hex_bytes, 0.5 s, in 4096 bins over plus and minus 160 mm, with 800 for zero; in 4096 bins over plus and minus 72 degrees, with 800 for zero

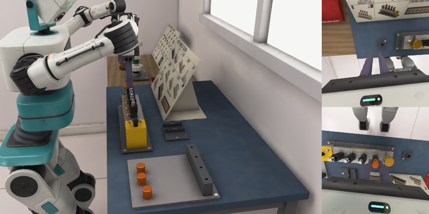R -134 474 1244, 1 100 0, -10 0 99, 27. L -197 447 1488, 0 100 0, 24 0 -97, 21. Base. Camera 627, 0 43 90, 100 1 0

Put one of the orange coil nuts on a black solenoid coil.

7F57F680580880CE36FD8800800800800800800D6B800800800
